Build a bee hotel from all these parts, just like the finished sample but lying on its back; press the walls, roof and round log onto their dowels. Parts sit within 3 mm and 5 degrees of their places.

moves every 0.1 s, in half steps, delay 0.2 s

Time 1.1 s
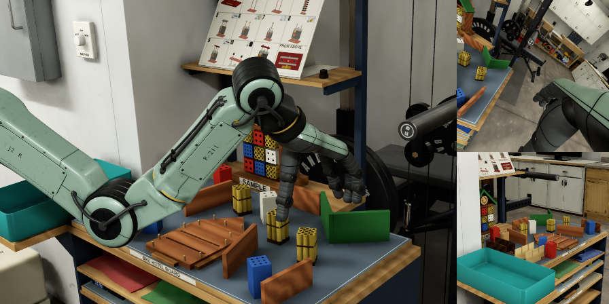C519 R532607498500600500582500557116t519487648i527625649m505626650r484626645e447606495

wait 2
Ri501500500m501500500r500488501
Ri502500500m502500500r500451492
Ri503500500m502500500r502430465
Rm502500500r503441438
Rr504473445
hold
Rr500500491
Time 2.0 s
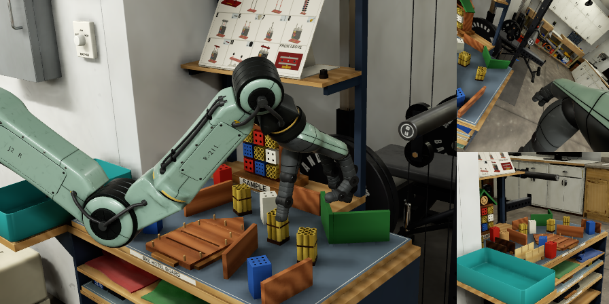C519 R532607498500600500582500557116t519487647i530625649m508626650r487549597e447606495

Ri500499500
R495502509t500504501i500494501m500496500
R487506523t500507501i500491501m500493500
R475514548500498500500t500510501i500489500m500490500
R462520574t500510500i500489500m500489500
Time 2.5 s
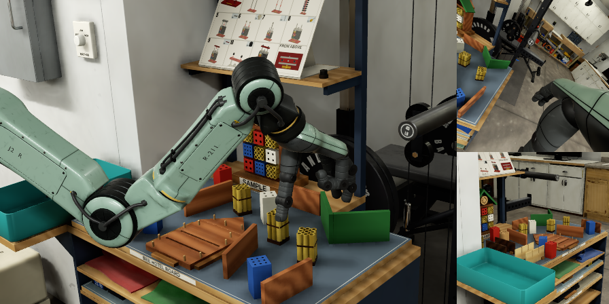C519 R531607499500600500582500557116t520488648i530623650m508625650r487548580e447606495

R450526590500498500500t500510500i500490500m500489500
R442530599500496500500t500510500i500490500m500489500
R441530600t500511500i500490500m500490500
R441530600500496503500t500511500i501489500m500489500
R439530599500496503500t500511500i501489500m500489500
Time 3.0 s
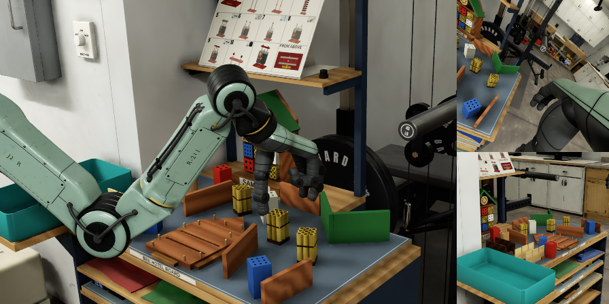C519 R520613519501600500581499559084t520504649i530605650m508608650r487548580e439618507

R438530597501496501500t500510500i500489500m500489500
R436530596501496501500t500510500i500489500m500489500
R436530596501496501500t500509500i500489500m500489500
R436530596t500509500i500494500m500489500
R435530595501496501500t500510500i500494500m500495500
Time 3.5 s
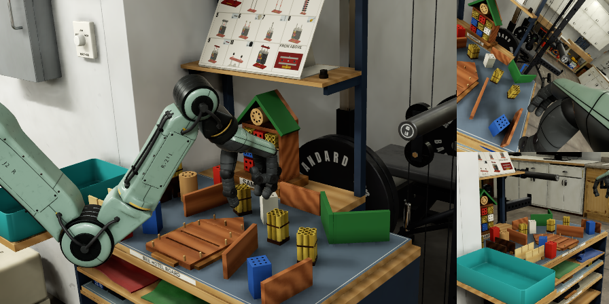C519 R502622547500600500579500561050t520520649i531587650m508591650r487548580e425629521

R432530592t500509500i500496500m500495500
R432530592500496500500t500503499i500496499m500497499
R432530592500496500500t501515496i499490498m500489497r500500497
R429530592501496501500t500502500i500499500m500498500r499500500
R427530591t500506499i499498500m500498500r500500499
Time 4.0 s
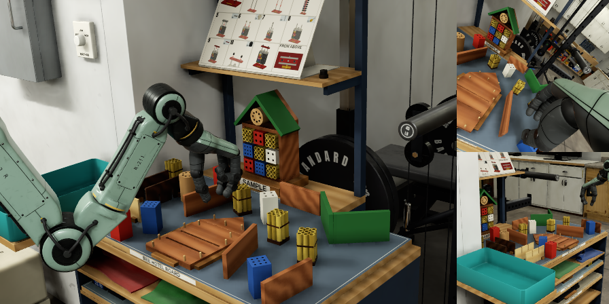C519 R484630573500600499577500563027t520533649i531578650m508579650r487548580e409636532

R426530589501496501500t501512496i499495498m500495498r500501497
R424528588t500497501i500503501m500502501r500500501
R424530588500496500500t499493502i501505501
R423530587
R423530584503496500500
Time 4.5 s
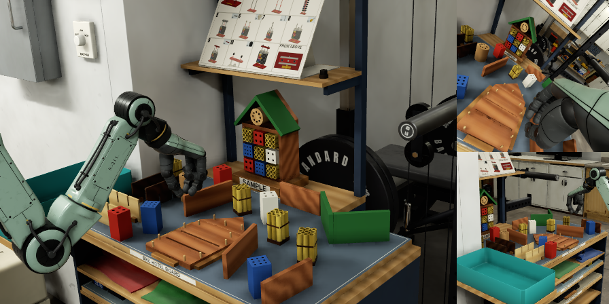C519 R461639601500600499575500566013t520542647i530573649m508574649r486549578e392641538

R423528584503496500500
R422530585501496501500
R420530584
R420530581501496501500
R417528581
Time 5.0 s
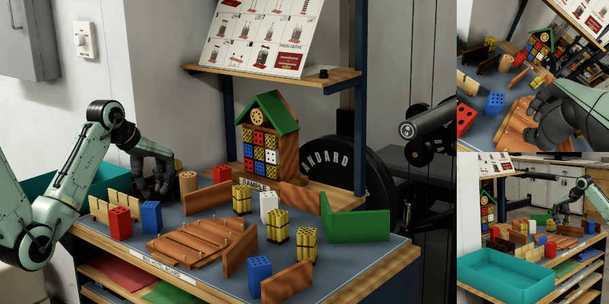C519 R441647623500600499573500568023t519536648i531577650m508577650r486548580e385641542

R417528581503496500500
R417528579
R416528577501496501500
R421530574
R428532567
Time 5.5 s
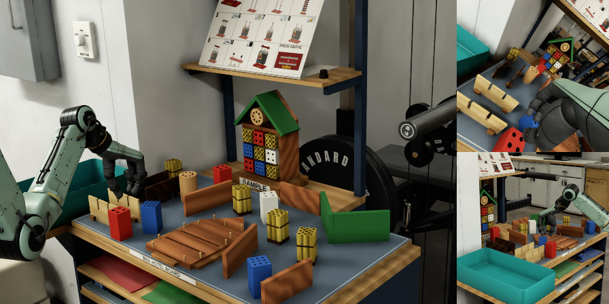C519 R418655646500600500571500570023t519535648i531577650m508577650r486548580e379640549

R444528549501498501500
R464522530
R484512515
R497504503
hold
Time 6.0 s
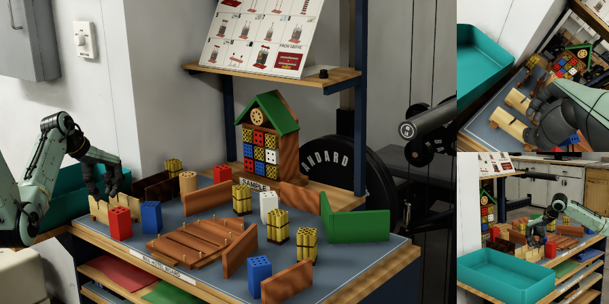C519 R400663662500600499570501571023t519535648i531577650m508577650r486548580e374637558

hold
R500504500m500499500
R501520499t500504500i500496500m500496500
R503536494499500499500i500495500m500495500
R503532497t500504500i500495500m500495500
